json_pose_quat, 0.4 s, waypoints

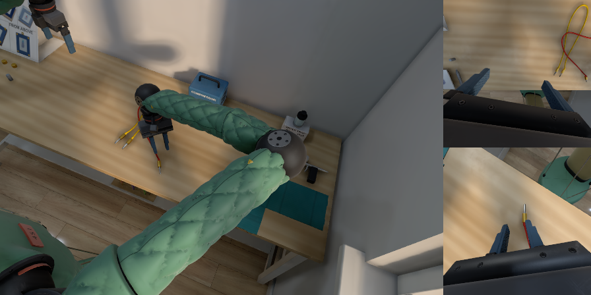R 605 2 87, -20 -34 -92, -86 52 0, 35. L 627 463 306, 0 0 -100, 0 -100 0, 110. Base. Camera 211 -423 952, 51 24 -82, 56 -82 11
{"right": {"position": [0.605, 0.002, 0.087], "rotation": [0.177, 0.481, -0.852, 0.102], "gripper": 0.035}, "left": {"position": [0.627, 0.463, 0.306], "rotation": [0.001, 1.000, 0.000, -0.001], "gripper": 0.110}, "base": [0.000, 0.000, 0.000]}

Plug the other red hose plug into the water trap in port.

{"right": {"position": [0.581, 0.002, 0.083], "rotation": [0.184, 0.394, -0.897, 0.081]}, "left": {"position": [0.628, 0.463, 0.306], "rotation": [0.001, 1.000, 0.000, -0.002]}}
